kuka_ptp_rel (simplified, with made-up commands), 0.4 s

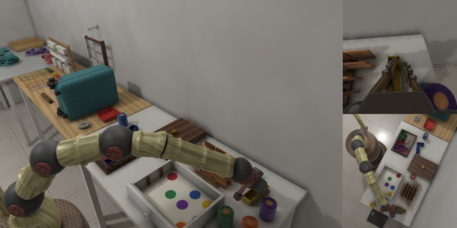R joints 46 39 29 47 38 38 -62, 730 -573 38, 61 -10 -78, -15 -99 1, 20. Torso joints 35. Base. Camera -39 -839 880, 60 60 -52, 68 -73 -6

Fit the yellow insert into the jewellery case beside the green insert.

PTP_REL {A1 0.04, A2 -0.01, A3 -0.02, A4 -0.01, A5 -0.02, A6 0.06, A7 0.00}
GRIP(0.0)
